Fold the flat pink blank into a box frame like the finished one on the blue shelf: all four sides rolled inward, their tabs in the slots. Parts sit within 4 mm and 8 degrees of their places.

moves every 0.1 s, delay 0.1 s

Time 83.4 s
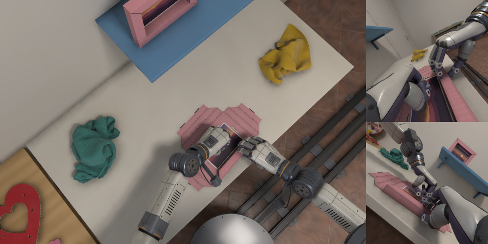C576 R548748284457584533433446551015t515534623i521564626m504565625r487564621l472566609e644705203 L534752292540591511443534426000t521456580i518456623m506456574r490460566l477461560e465700199

R498503503t500510498
R499497502t500509498
R500493501t500508498i499495498m500494498
R500492501t500508498
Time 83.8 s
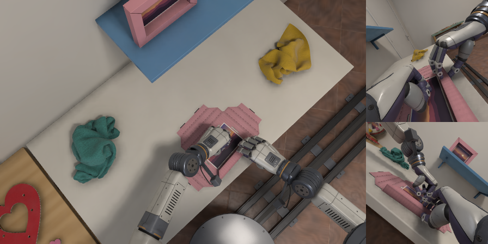C576 R548748284458585533433447551016t515534623i521564626m504565626r487564621l472566609e643706202 L534752293541591511443534426000t521456580i518457622m506456574r490460566l477461560e465700199

R500494501t500508498
Rt500506499i500503501m500502501
Rt500503499i501504501m500504501
Rt500501499
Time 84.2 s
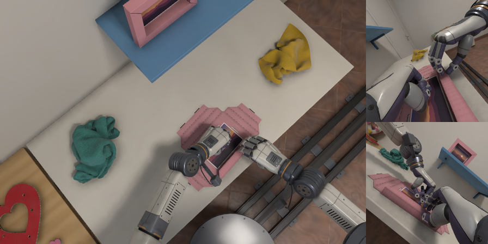C576 R548745284458585533433447551008t515537623i520560624m504560624r487564621l472566609e643705201 L534752293540591511443534426000t521456580i518457622m506456574r490460566l477461560e465700199

Rt500498500i500504501m500504501r500502500l500502500
R497501502497502497500t501493500i500505500m500505500r500505500l500504500 L498510496
R495501502494504493500t501491501i500505500l500504500 L498506496
R493501502491506490500t501490501i500503500e462523482 L498502496
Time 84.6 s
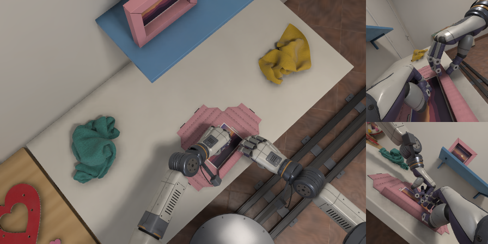C576 R548745284459586532432448552016t515535623i521566625m504566625r487567621l472568609e642707200 L534752293540591510443534425000t521456580i518457622m506456574r490460566l477461560e465700199

R493501501491506489500t500490501i500503500m500503500r500503500l500503500e468520493 L497497496
R495501502490504488500t500492501i500504500m500505500r500504500l500504500e478517509 L495488494
R497503503489502487500i500504500l500504500e488515523 L492478491i499495503
R498506503490501488500t499496500i500505500m500505500r500505500l500505500 L488473482i498491505
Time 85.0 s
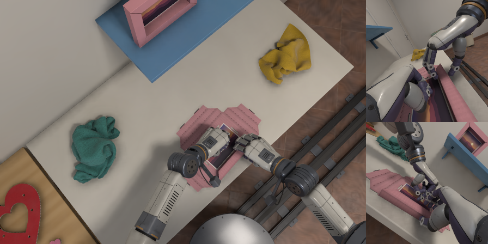C576 R546746284474594523430465563033t516522624i521570625m504570625r487571621l472573609e629715197 L533750291540591509442533425000t521456580i519464619m506456574r490460566l477461560e462698198

R498508502492500491500 L486472474i498492504
R499507500495500494500 L484475463
R500505500 L484479455i500498501
L488486465i500498501e473491474
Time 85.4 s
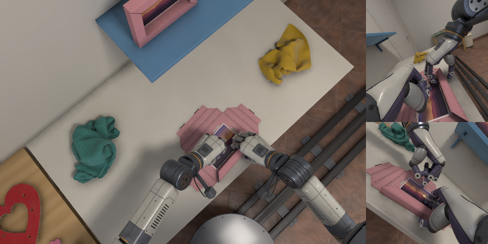C576 R546749285487598512427482566041t515519624i521575625m504575625r487576621l472577609e626719205 L527740281539591510442533425000t521456580i518454624m506456574r490460566l477461560e450693192

L495494483
hold
R500501501t500504500i500497500m500497500r500497500l500496500
Rt500512500i500489500m500489500r500488500l500488500
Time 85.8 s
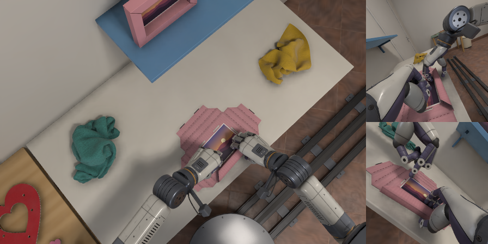C576 R546749285487598512427483566042t515519624i521575625m504575625r487576621l472577609e626719205 L524736272540591510442533425000t521456580i518452625m506456574r490460566l477461560e443691185

Ri500489500m500489500
Rt500503500i500499500m500500499r500495500l500496500
Rt501507498i500499499m500501499l500499500
Rt501511497i500497499m500499499r500499500
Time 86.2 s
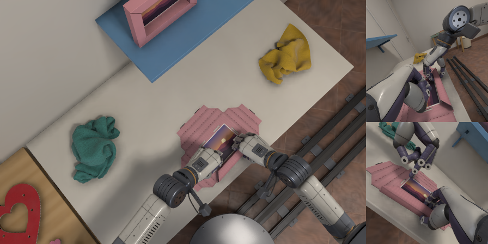C576 R546749285487598512427483566026t515526625i521567625m504567625r487566622l472567609e626719205 L524736272540591509442533425000t521456580i518452625m506456574r490460566l477461560e443691185

Rl500499500
R500500501500497500500i499495499l500499500 L499500498
R500500503500494500500i499494499m500497500r501497499l500499500 L499500496
R499501506500489500500l500499500 L499500493
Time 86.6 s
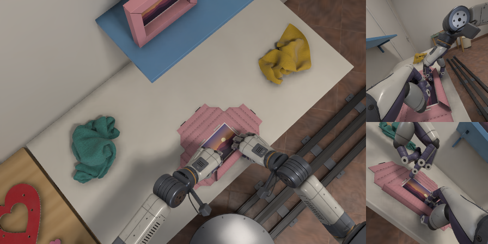C576 R546749285487598512426483565024t516529624i521568625m504568625r487567622l472566609e626719205 L524736272540591509442533425000t521456580i518452625m506456574r490460566l477461560e443691185

R499501508500484500500t500509498l500499500 L499499491
R498501510500480500500r500499500l500499500 L499499490
R497501511500479500500 L500500490
R496501512499479500500 L501501491
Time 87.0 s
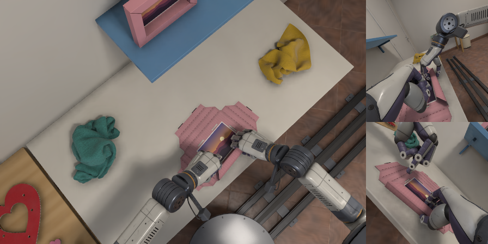C576 R545749287485598509415483550023t517529624i520568625m504566625r488565621l472565609e635715219 L524736269540591509442533425000t521456580i518452625m506456574r490460566l477461560e441691182

R495502511499480500500 L501502491500501500500
R494501511500480500500t497509498i501493498r500499500 L501502491500502500500
R493501510500479500500 L501503490
R492501510500479500500 L502502490500502500500
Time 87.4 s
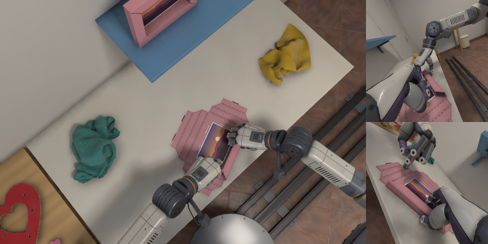C576 R543749291483599504405483524023t517529624i521568625m504566625r488565621l472565609e641708238 L524736265540591509441533426000t521456580i518452625m506456574r490460566l477461560e440691180

R491501510500479500500 L502502490
R491501510500479500500 L502502491500502500500
R490501510500479501500 L502503490
R489501509499480501500 L502503491500502500500
